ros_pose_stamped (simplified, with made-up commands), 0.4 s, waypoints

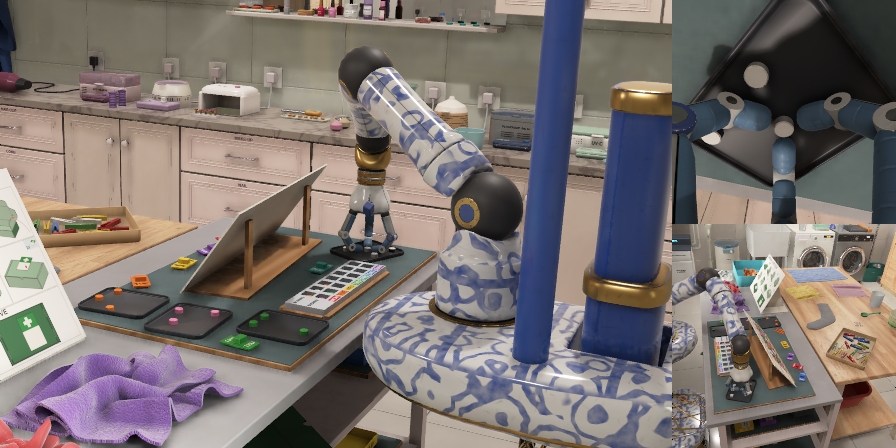R 410 -388 15, 0 2 -100, 99 -17 0, 22, tips 0 -19 132, 16 10 132, -17 10 132. Base. Camera -312 1440 608, 39 -88 -26, -91 -41 4
pose: {position: {x: 0.4104, y: -0.3883, z: 0.0145}, orientation: {x: -0.765, y: -0.644, z: -0.006, w: 0.006}}
gripper: {position: 0.0220}
thumb: {thumb_x: 0.0000, thumb_y: -0.0189, thumb_z: 0.1323}
index: {index_x: 0.0164, index_y: 0.0096, index_z: 0.1325}
middle: {middle_x: -0.0166, middle_y: 0.0096, middle_z: 0.1321}
base: {forward: 0.0000, left: 0.0000, turn_left: 0.000}

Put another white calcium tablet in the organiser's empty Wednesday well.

pose: {position: {x: 0.4106, y: -0.3879, z: 0.0135}, orientation: {x: -0.766, y: -0.643, z: -0.006, w: 0.007}}
gripper: {position: 0.0085}
thumb: {thumb_x: 0.0000, thumb_y: -0.0128, thumb_z: 0.1323}
index: {index_x: 0.0095, index_y: 0.0056, index_z: 0.1333}
middle: {middle_x: -0.0112, middle_y: 0.0069, middle_z: 0.1321}
base: {forward: -0.0001, left: 0.0000, turn_left: 0.000}
